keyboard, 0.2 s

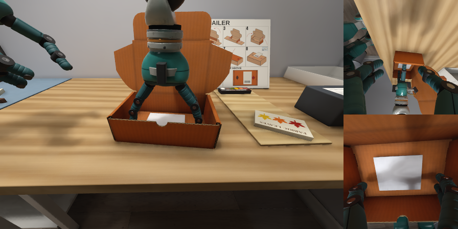R -14 166 245, -2 100 0, 99 2 -11, 126, tips 0 -79 143, 12 78 144, -12 78 144. L -229 47 234, 57 82 -1, 2 1 100, 72, tips 0 45 146, 12 -44 147, -12 -44 146. Base. Head 0 32. Camera 999, 0 53 85, 100 0 0

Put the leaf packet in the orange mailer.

R> a1 r47 s11
